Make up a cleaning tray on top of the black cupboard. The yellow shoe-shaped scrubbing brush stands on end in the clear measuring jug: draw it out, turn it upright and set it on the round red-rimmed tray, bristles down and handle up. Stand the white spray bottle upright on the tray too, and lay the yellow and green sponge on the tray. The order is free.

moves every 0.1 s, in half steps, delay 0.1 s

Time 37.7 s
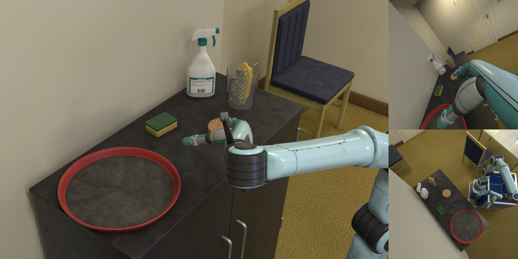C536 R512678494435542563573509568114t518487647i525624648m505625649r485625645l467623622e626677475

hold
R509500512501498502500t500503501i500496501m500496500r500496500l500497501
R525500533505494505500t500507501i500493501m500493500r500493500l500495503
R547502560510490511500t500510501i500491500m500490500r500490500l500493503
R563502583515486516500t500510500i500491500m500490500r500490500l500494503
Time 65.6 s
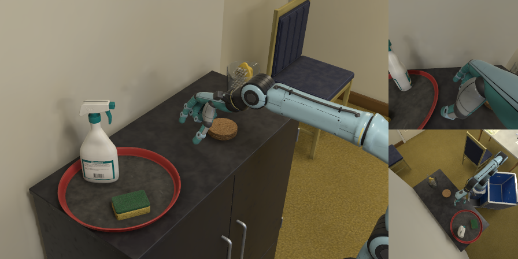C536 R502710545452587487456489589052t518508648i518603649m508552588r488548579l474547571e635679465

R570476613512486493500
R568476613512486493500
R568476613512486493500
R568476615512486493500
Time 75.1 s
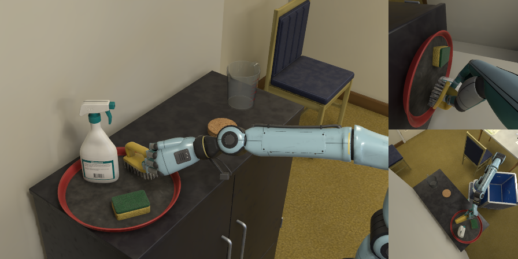C536 R475722517442548565425498434009t518537648i518574649m508553575r488551566l474550560e633679471

R512536482503500503500
R510532486
R509528490502500500500
R505518495
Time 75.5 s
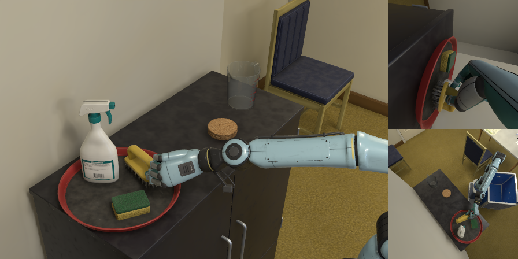C536 R477729514441546566425498434009t517537648i518574649m508553575r488551566l474550560e636680470

hold
R500502500500500500500t502523492
hold
hold
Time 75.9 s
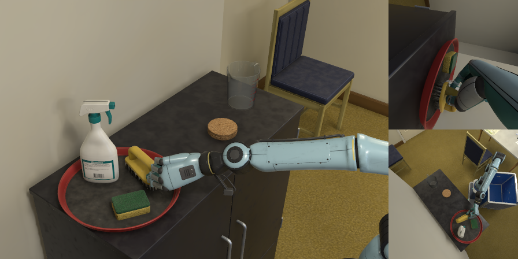C536 R477730513441545567425498434009t517537648i518574649m508553575r488551566l474550560e636681470

Rt501518495i503482494
Rt500506498i501494498
Rt500499500i500501500
hold
R500500500
Rt500499500i500501500
Rt500497500i500503500
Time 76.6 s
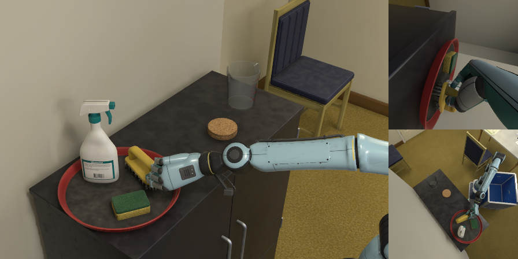C536 R477730513441546567425498434013t518534648i518576650m508553575r488551566l474550560e636681470

Rt500493500i500507500m500500502r500498503l501498502
Rt500491500i500509500m500500505r500499504l500499504
Rt501491500i500509500m499499507r500496505l501497505
Rt501493500i500507500m499500507r500499507l501499506
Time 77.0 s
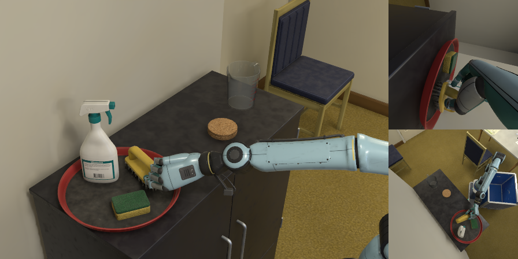C536 R477730513441546567425498434025t517526648i518585650m508553579r488550570l474548563e636681470

Rt500496500m500500507r500500505
Rm500499506r500501504l500501503
Rl500500502
Rr500500502l500500502
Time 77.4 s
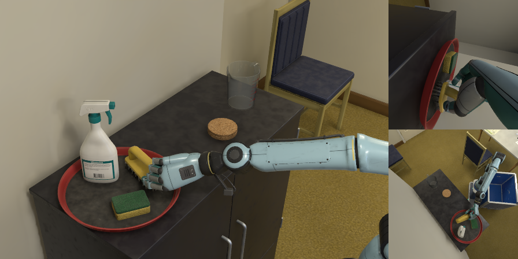C536 R477730513441546567425498434032t518521648i518590650m508552587r488549576l474547569e636681470

Rr500499502
R502496499
R509480490
R515460479
R521442470497500497500
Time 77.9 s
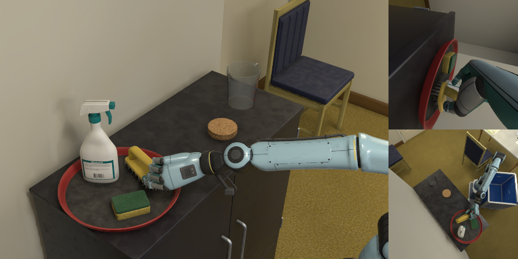C536 R478728512441546567425498434032t518521648i518590650m507551588r488548579l474547571e637680470

R524438467493500494500
R529434466490500491500
R536420459486500489500
R546406453483500486500
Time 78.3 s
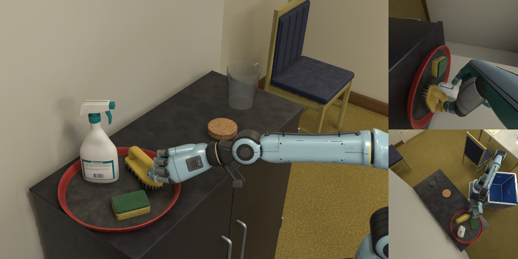C536 R483717506442550564425498434032t518521648i518590650m507551588r488548579l474547571e643679469

R553400457481502483500
R555404466481500483500
R549420477483500486500
R538442486486500489500
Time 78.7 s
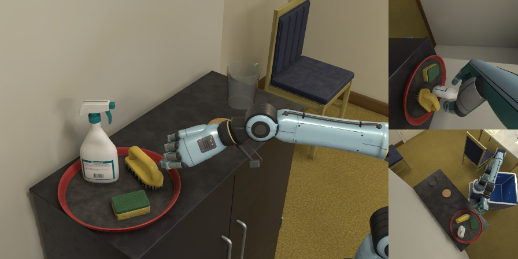C536 R492701499448562558425498434032t518521648i518590650m507551588r488548579l474547571e649680469

R522468493
R509486496
hold
hold
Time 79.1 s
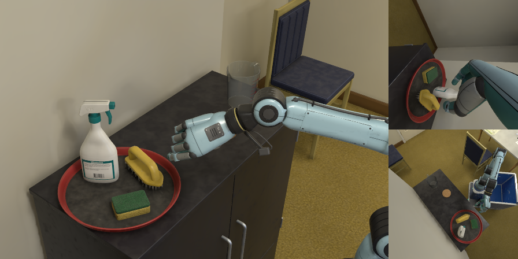C536 R496695497450567555424498435032t518521648i518590650m507551588r488548579l474547571e650680469

hold
hold
hold
hold
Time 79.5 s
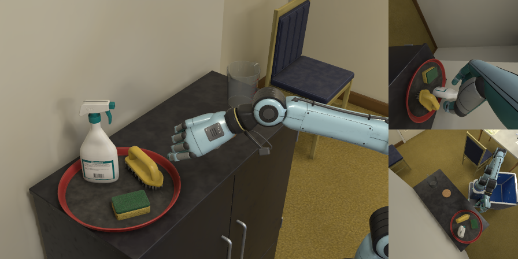C536 R496695497450567555424498435032t518521648i518590650m507551588r488548579l474547571e650680469

hold
hold
hold
hold
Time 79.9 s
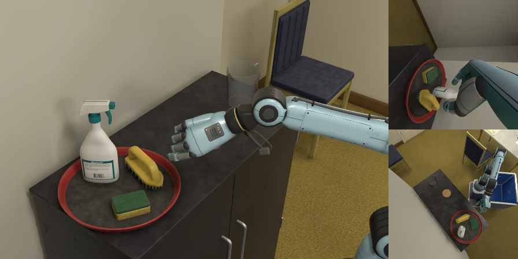C536 R496695497450567555424498434032t518521648i518590650m507551588r488548579l474547571e650680469

done
